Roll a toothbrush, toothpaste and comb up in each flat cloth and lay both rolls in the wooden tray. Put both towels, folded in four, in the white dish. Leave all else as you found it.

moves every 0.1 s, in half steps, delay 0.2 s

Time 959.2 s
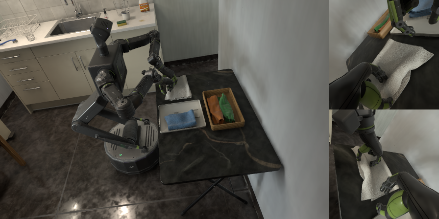C541 R469736562500600500571500571029t515525624i524568625m506569625r490540566l479539559e421689474 L473751603500600500406500534044t515483625i524424625m506424625r490460566l479461560e449695688

Lt500495500i500505500m500505500
Lt500499500i500501500m500501500
Lt501493498i500503499m500503499r500500499l500500499
Lt501487497i499507499m500506498r500500497l500500497
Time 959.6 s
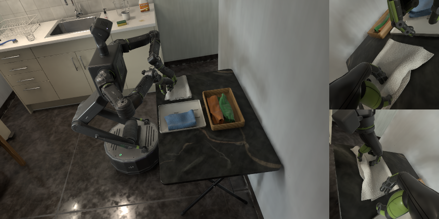C541 R469736562500600500571500571029t515525624i524568625m506569625r490540566l479539559e421689474 L473750603500600500406500534031t515476625i524430626m506431625r490460566l479461560e449695688

Lt501484496i499509498m500508498l501500497
Lr500500497
Li500504499m500504499r500500497l501499497
Li500503500
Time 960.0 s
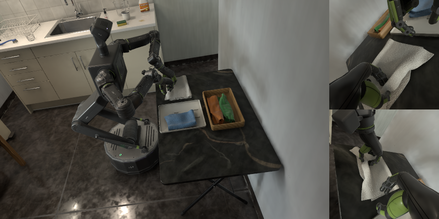C541 R469736562500600500571500571029t515525624i524568625m506569625r490540566l479539559e421689474 L473750603500600500406500534011t516463622i523437624m506437623r490460564l479461557e449695688

Lt501497500i500503500m500503500r500500497
Lt501496499i499504499r500500497l500500498
Lt501495499i499504499m500503500l500500498
Lt501494499i499505499m500504499r500499497l500500498
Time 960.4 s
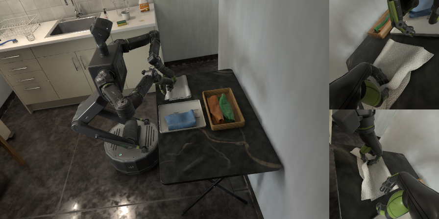C541 R469736562500600500571500571029t515525624i524568625m506569625r490540566l479539559e421689474 L473750603500600500406500534005t516460621i523440624m506440623r490460560l479460554e449695688

Ll500499498
Lt501494498i500505499m500504499
Lt501493498i500506499m499505499r499499499
Ll500499499
Li499506498m499505498r500499499
Lt501491497i499506498m500506498r500498499
hold
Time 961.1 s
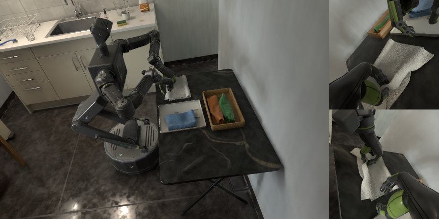C541 R469736562500600500571500571029t515525624i524568625m506569625r490540566l479539559e421689474 L473750603500600500406500534003t515460622i523441625m506442624r490458556l478458551e449695688

Li499506498
hold
Li499507498
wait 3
L497500503t501490497
hold
hold
Lm500506497
Lm500507497
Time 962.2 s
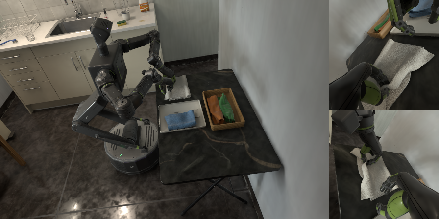C541 R469736562500600500571500571029t515525624i524568625m506569625r490540566l479539559e421689474 L472751603500600500406500534002t516459623i523442625m506442625r490457556l478458550e449695688

L500492500
L501482499
L504476498i499508497
L504474498t501490496
L504474498i499508498
L504476498
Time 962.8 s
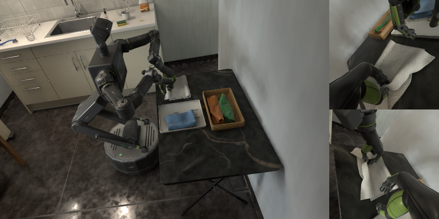C541 R469736562500600500571500571029t515525624i524568625m506569625r490540566l479539559e421689474 L473747602500600500406500534002t516459623i524442625m507442625r490457556l478458550e449693688

L504474498
L504474498t501489496e501478496
L503480500
hold
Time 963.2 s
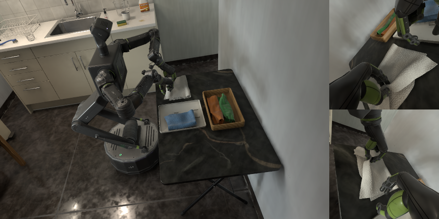C541 R469736562500600500571500571029t515525624i524568625m506569625r490540566l479539559e421689474 L474742602500600500406500534002t516460623i524443625m507443625r490457556l478458550e450689688

hold
hold
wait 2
L507474498
L517450497500498500500
